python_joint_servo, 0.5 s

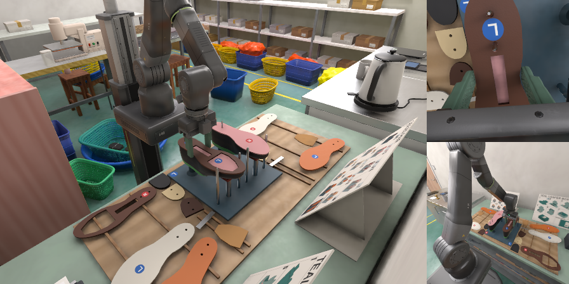R joints 8 34 101 0 45 -4, 467 -124 154, -1 0 -100, 6 100 0, 62. Torso joints 505. Base. Camera 997 -575 650, -59 58 -56, 71 70 -3
arm.servo_j([0.140, 0.600, 1.760, -0.005, 0.786, -0.078])
arm.gripper.move(0.062)
torso.move(0.505)
base.move(0.000, 0.000, 0.000)

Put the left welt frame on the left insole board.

arm.servo_j([0.142, 0.603, 1.760, -0.005, 0.783, -0.079])
arm.gripper.move(0.071)
